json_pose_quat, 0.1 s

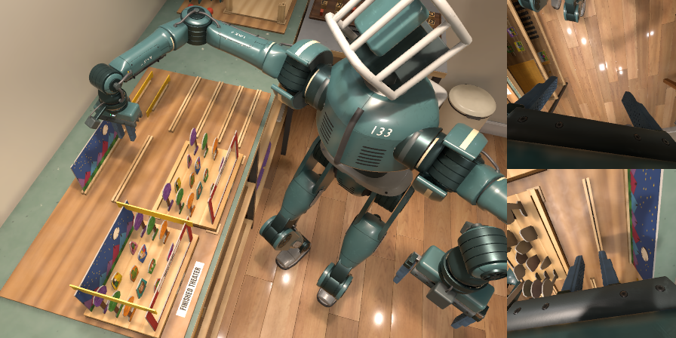R 439 -516 178, -1 1 -100, 46 -89 -1, 26. L 350 327 328, 0 0 -100, 0 100 0, 110. Base. Camera 754 224 1046, -45 -37 -81, -68 74 4
{"right": {"position": [0.439, -0.516, 0.178], "rotation": [0.004, -0.972, -0.236, 0.005], "gripper": 0.026}, "left": {"position": [0.350, 0.327, 0.328], "rotation": [0.000, -0.001, 1.000, 0.000], "gripper": 0.110}, "base": [0.000, 0.000, 0.000]}

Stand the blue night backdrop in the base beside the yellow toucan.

{"right": {"position": [0.464, -0.562, 0.178], "rotation": [0.001, -0.972, -0.236, 0.004]}}
